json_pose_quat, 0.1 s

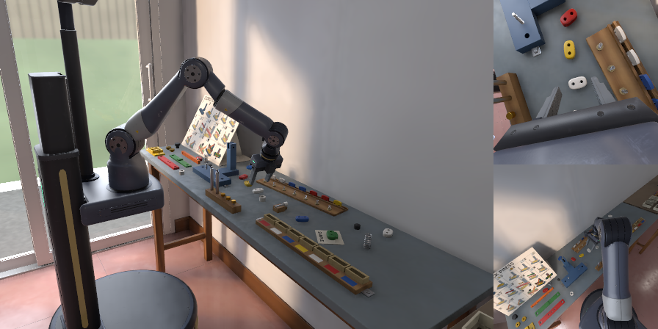R 482 -250 57, 4 45 -89, 100 -8 0, 60. Base. Camera -294 -1332 570, 52 79 -32, 84 -55 2
{"arm": {"position": [0.482, -0.250, 0.057], "rotation": [0.159, -0.715, -0.660, -0.171], "gripper": 0.060}, "base": [0.000, 0.000, 0.000]}

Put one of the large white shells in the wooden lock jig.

{"arm": {"position": [0.482, -0.242, 0.061], "rotation": [0.081, -0.729, -0.674, -0.087]}}
